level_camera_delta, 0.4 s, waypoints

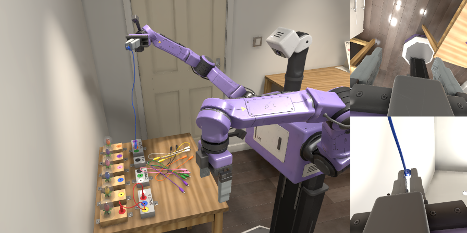R -194 229 1045, -23 0 -97, 97 0 -23, 10. L 78 500 535, 0 100 0, -36 0 93, 94. Base. Camera 882, -3 47 88, 100 6 0

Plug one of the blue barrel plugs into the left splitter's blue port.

R500500500500500500490 L500500500 B500500500
